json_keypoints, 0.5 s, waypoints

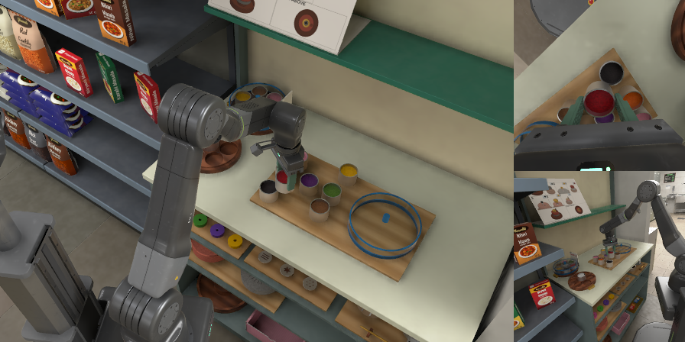R 323 465 111, 0 0 -100, -50 87 0, 56. Base. Camera 361 -458 1200, -8 65 -75, 99 12 0
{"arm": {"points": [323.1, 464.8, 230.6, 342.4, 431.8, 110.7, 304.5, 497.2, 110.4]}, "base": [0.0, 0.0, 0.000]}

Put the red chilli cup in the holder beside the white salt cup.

{"arm": {"points": [177.9, 594.6, 238.2, 195.4, 564.2, 118.3, 160.5, 624.5, 118.2]}, "base": [-0.1, 0.0, 0.000]}
